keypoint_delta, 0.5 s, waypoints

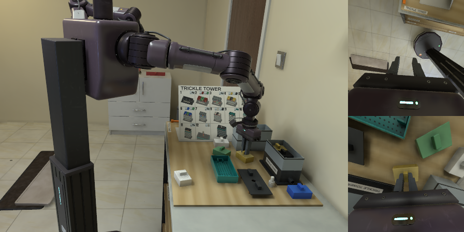R 352 532 1059, 0 100 0, -44 0 90, 12. L -199 248 1427, 0 100 1, 17 0 -99, 34. Base. Camera 584, 2 34 94, 100 -5 0

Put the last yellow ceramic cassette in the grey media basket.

R501475499494501511504500491 L500500501501500499500501499 B500500500
